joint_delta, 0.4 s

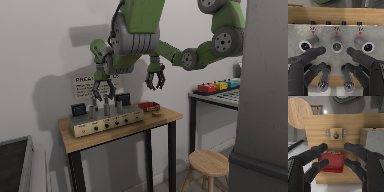R joints 16 -20 79 54 119 149 30, 468 -312 180, 0 0 -100, 31 95 0, 31, tips 18 -24 147, 18 23 147, -18 23 147, -18 -23 147. L joints -24 36 21 51 128 137 44, 596 -29 162, 0 0 -100, 31 95 0, 40, tips 18 28 147, 18 -28 146, -18 -28 146, -18 28 146. Torso joints 822. Base. Camera -137 481 366, 65 -73 -23, -75 -65 -5

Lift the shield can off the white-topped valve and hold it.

R500499500500500500500501t500500500i500500500m500500500r500500500 L503526424486573390575501t500500500i500500500m500500500r500500500 B500500500
